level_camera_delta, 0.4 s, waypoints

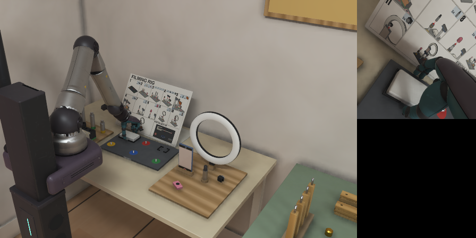R -236 1003 1694, 1 100 0, 53 0 85, 69, tips 15 5 125, 24 88 126, 6 88 126, -10 40 63, -22 39 58. Base. Camera 1781, 1 47 88, 100 -2 0

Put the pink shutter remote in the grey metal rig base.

R500477500500500500499t500500500i500501500m500500500r500500503l500500501 B500500500
